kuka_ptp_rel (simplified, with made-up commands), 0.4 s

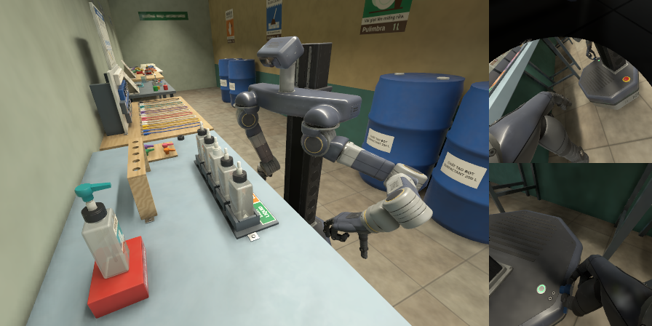R joints 29 -22 80 55 38 -91 -116, -60 -241 273, -13 48 -87, 99 -2 -15, 9, tips 15 29 124, 16 62 125, 7 44 68, -10 40 60, -21 39 55. L joints 106 73 -74 91 110 -115 -97, 241 450 686, -1 0 -100, 0 100 0, 94, tips 15 8 124, 24 -101 125, 6 -101 125, -10 -40 66, -21 -39 60. Torso joints 280. Base. Camera 759 663 1222, -53 -71 -46, -79 62 -5

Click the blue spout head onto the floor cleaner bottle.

R: PTP_REL {A1 3.30, A2 -0.29, A3 -2.31, A4 3.08, A5 -0.35, A6 -1.85, A7 0.59}
R: GRIP(0.0)
R: SET_thumb({thumb_x 1.0, thumb_y 0.6, thumb_z 0.7})
R: SET_middle({middle_x 0.1, middle_y 0.1, middle_z -3.3})
R: SET_ring({ring_x 0.1, ring_y 0.4, ring_z -1.3})
R: SET_little({little_x -0.2, little_y 0.6, little_z -1.3})
L: GRIP(93.8)
